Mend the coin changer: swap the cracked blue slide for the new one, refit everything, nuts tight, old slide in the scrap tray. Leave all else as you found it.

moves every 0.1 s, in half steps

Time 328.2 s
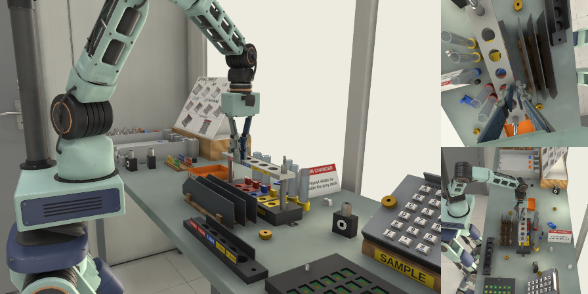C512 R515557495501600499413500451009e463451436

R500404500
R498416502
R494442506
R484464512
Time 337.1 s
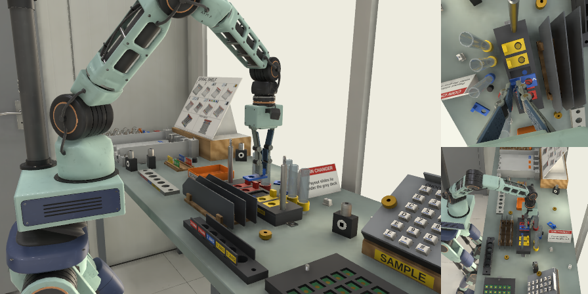C512 R530566496501600499413500451011e476459440

R475418547
R472418553500502500500
R470420553
R473422549
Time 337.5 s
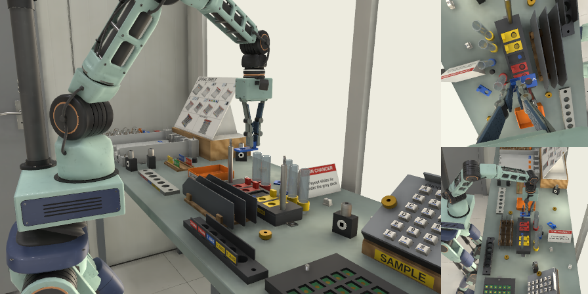C512 R524548508501600499413501452011e468452446

R475432545e486488518
R477448541500502502500
R479468541
R473486549
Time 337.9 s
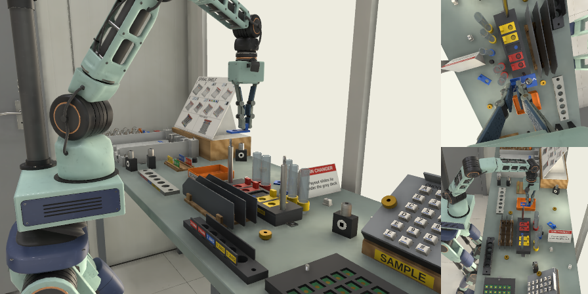C512 R519538518501600499412500452011e466450450

R470500553
R473504551502502500500
R475514547
R475532545
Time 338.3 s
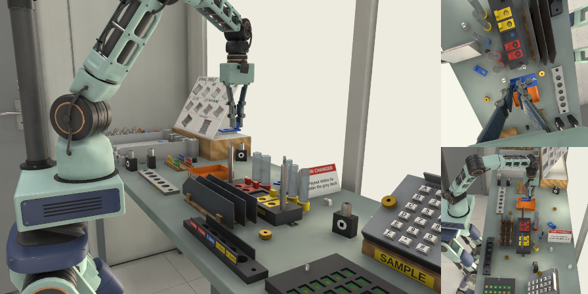C512 R513540529501600500412500453011e467450456

R473552549
R468566555500502500500
R466572559
R466572561e533530545
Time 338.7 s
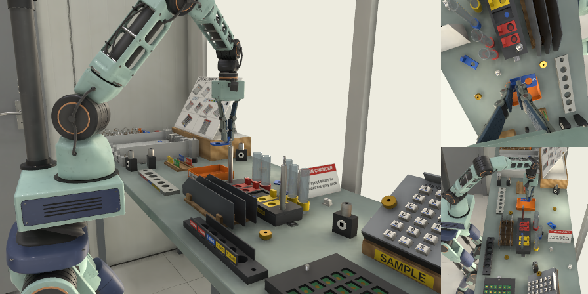C512 R506555541500600499411500454011e472455464

R466574561502502500500e533534549
R466574561e528536555
R466572561e522536557
R468570559500502498500e518536559
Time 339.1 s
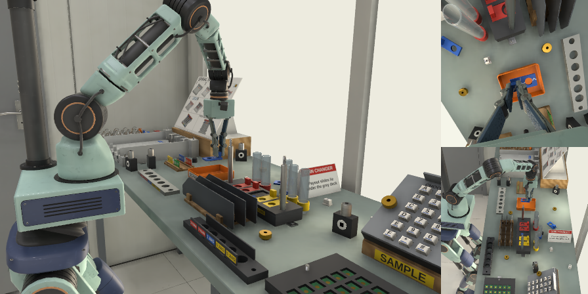C512 R499571555500600499411500455011e479463477

R475554545
R487524522
hold
hold
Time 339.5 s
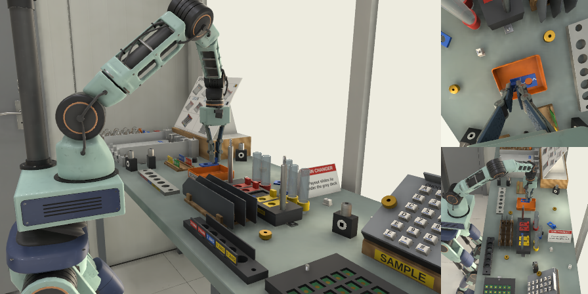C512 R496576559501600499410501455011e480467483

hold
R500520500
R500538498
R500546498
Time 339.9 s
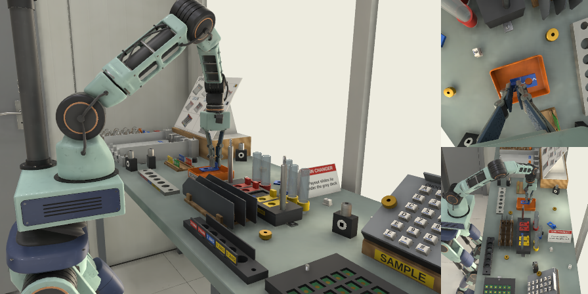C512 R496582559501600499410500456011e481468484

R500538500
R500528500
R500520498
hold
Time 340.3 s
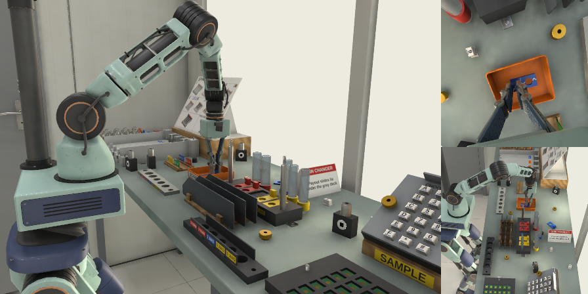C512 R496587559501600499411501455011e483471486

R500502500
hold
hold
R500502500500500500516
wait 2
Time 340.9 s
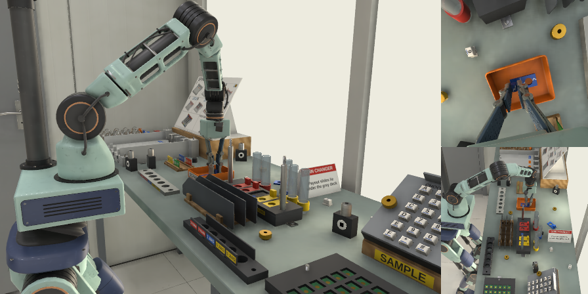C512 R496588559501600499411500455021e483471486

hold
hold
hold
R500494500
R500484500
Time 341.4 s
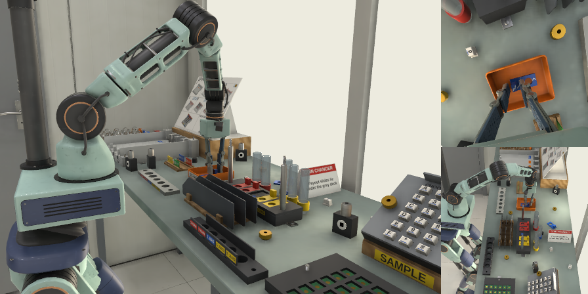C512 R496587559501600499411500455027e483471486

R502472500
R502466500
R506462498500502500500
R518456495500508500500
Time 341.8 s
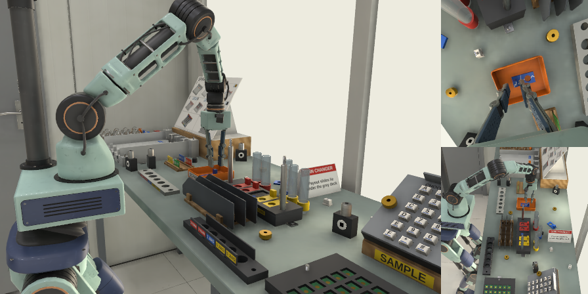C512 R498579558501600500410501457027e481468484

R540452487500516500500e501490476
R563450478500524500500
R581450470500530500500
R587452468500532502500
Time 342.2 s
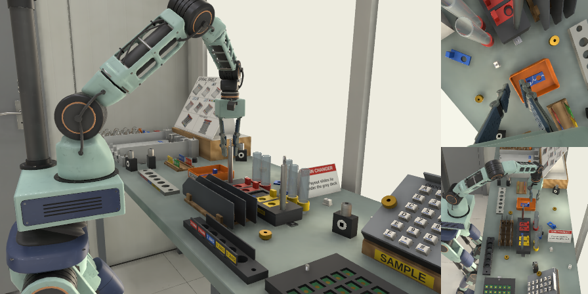C512 R512567553501600500403501475027e481465478

R593464467500534500500
R593482467500534500500
R589492468498532500500
R575500476500528500500
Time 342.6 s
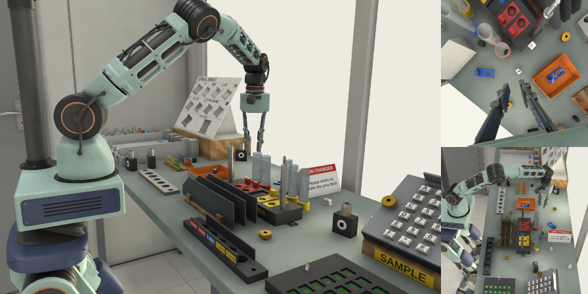C512 R532563546500600499400500500027e485469476

R563514480500524498500
R563528476500524498500
R569540476500526498500
R579552472498530498500
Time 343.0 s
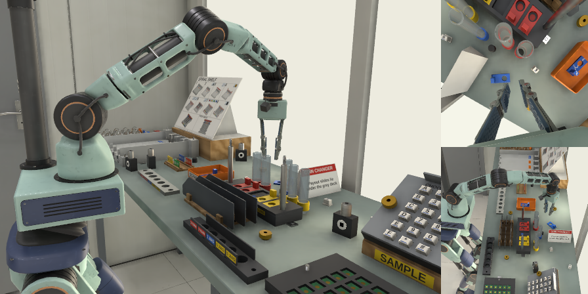C512 R546570541500600499402500520027e490476477

R583556472500530500500
R583554472500530498500
R565540476500524498500
R528518491
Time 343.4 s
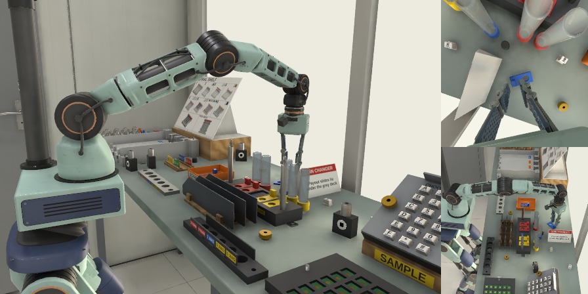C512 R562580535500600499408500538027e497489480

R506502498500502498500
hold
hold
R500520500e506510494
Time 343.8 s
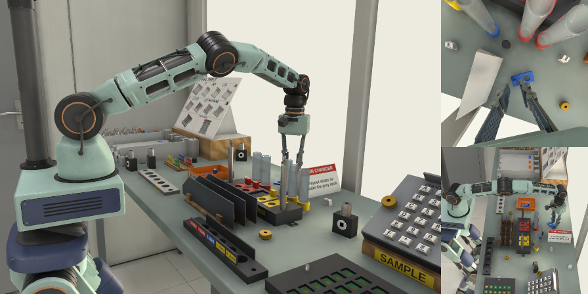C512 R562580535501600499408501538027e497490480

R500538502500498500500
R500540502
R500526502500498498500
R498512500
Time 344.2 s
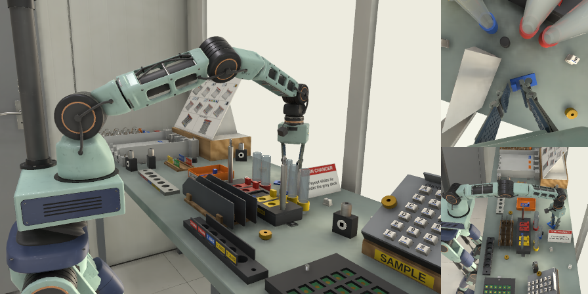C512 R562588535501600499407501537027e498493480

hold
hold
hold
R500500500500500500473
hold
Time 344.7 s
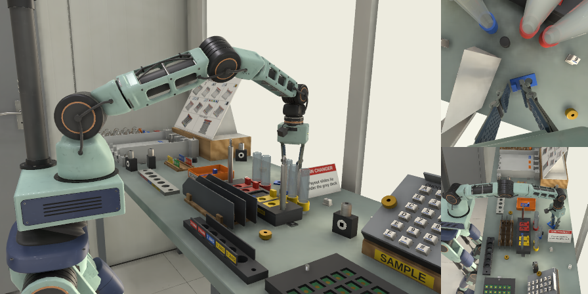C512 R562588535501600499407501537025e498493480

hold
hold
hold
hold
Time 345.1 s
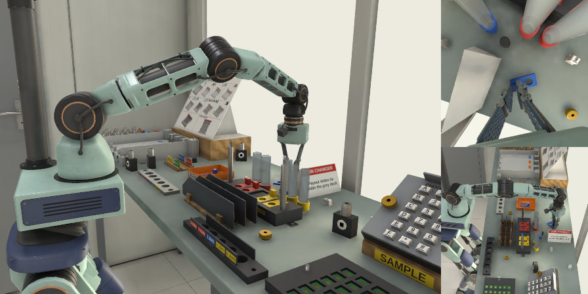C512 R562588535501600499407501537011e498493480

R500498500
R500488500
R500472498
R494448492502494500500
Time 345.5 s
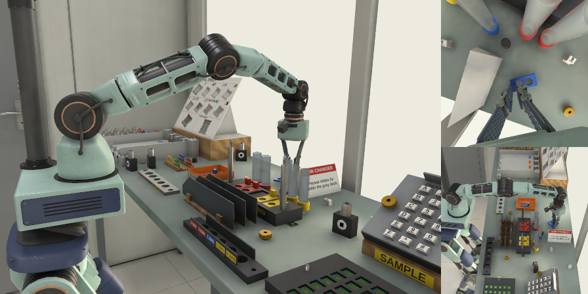C512 R561584535501600499407501536011e498491479

R489430482502488500500
R481418471502484502500
R477416465502480502500
R475414461502478500500
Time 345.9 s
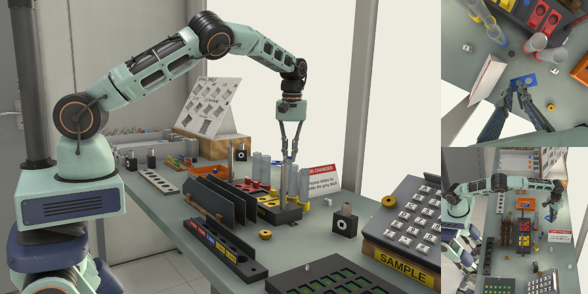C512 R557566529502600501403501523011e493479472

R473418461502478502500e473452455
R477430467500480502500e477464463
R481446469500482500500
R477470467502478500500
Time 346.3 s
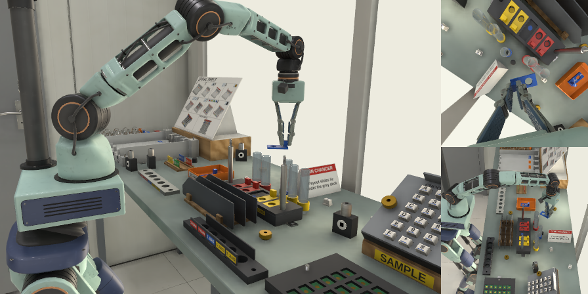C512 R552552521501600502400501508011e487469463

R471486457504474500500
R466498445504468500500
R458500437504462500500
R462504443504466500500
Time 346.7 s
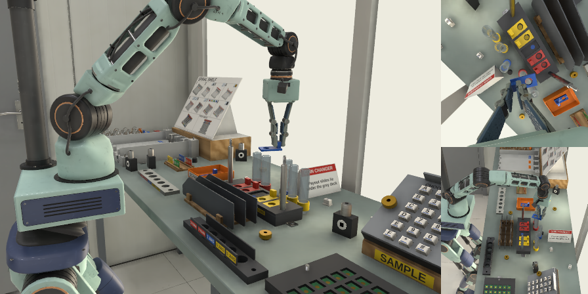C512 R544551509501600506402502482011e480461450

R469510455502474500500
R473526461502476500500
R475544461502476498500
R473560457504476498500e495506456
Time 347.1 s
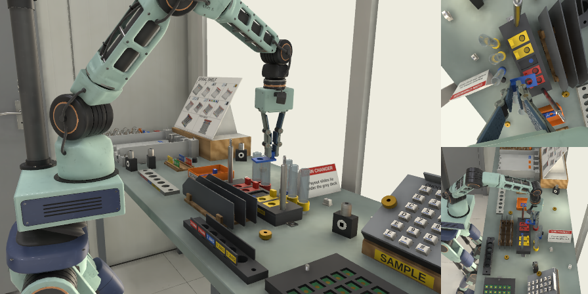C512 R538558500501600508407504464011e475458442

R469570455504474498500e499512454
R475570463502478498500e503514464
R483562476500486498500
R490546488500492500500
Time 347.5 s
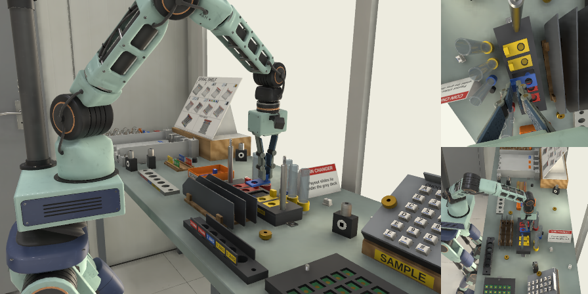C512 R533573493500600509413505451011e476461434

R496530496
R502518498
R500514500
hold
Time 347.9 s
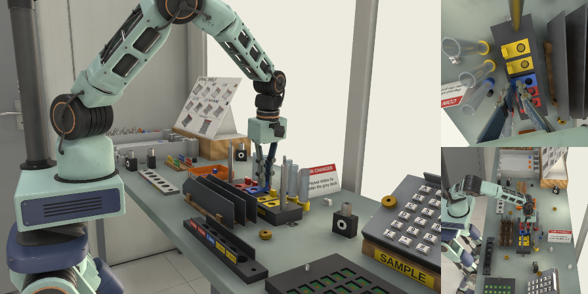C512 R533577492500600510413505450011e478463433

hold
hold
R500506500
R500512500
R500510500
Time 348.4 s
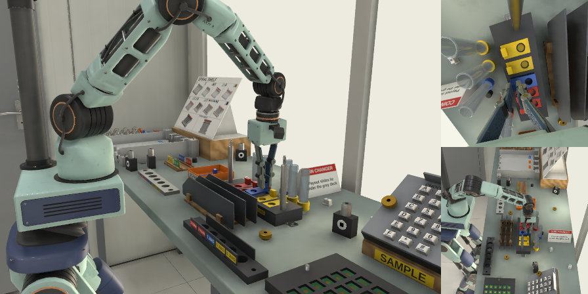C512 R533578492500600510413505451011e478463434

R498504498498500500500
R498502498496500504500
R500504500496500508500
R502504500
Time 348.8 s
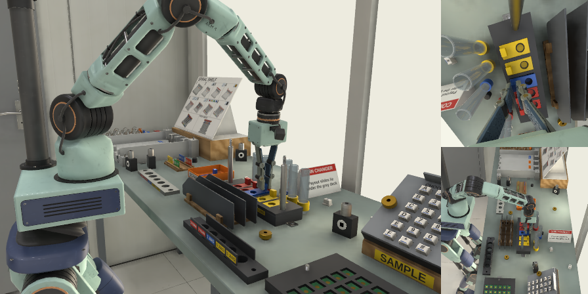C512 R533579492497600507413501450011e480465435

R502502498498500500500
R500502500490500494500
R500506504484500492500
R500508504488500494500
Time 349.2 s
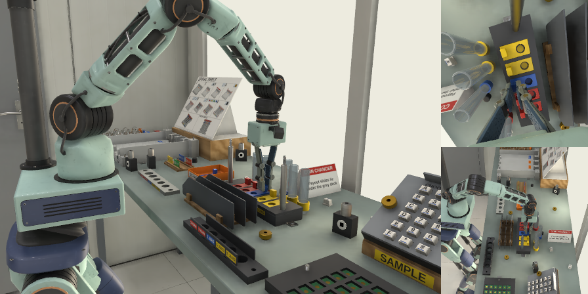C512 R533580493500600501413500450011e480463439

R500506502
R500504500
hold
hold
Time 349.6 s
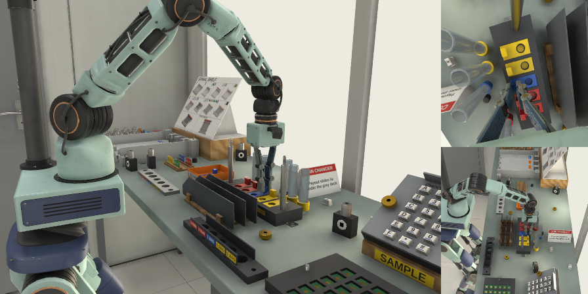C512 R533581493501600499413500450011e481463441

R500502500500500500511
hold
hold
hold
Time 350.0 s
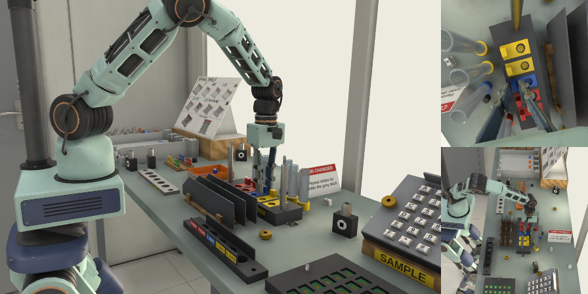C512 R533581493501600499413500450022e481464441

R500494500
R500484500
R500474500
R500468500
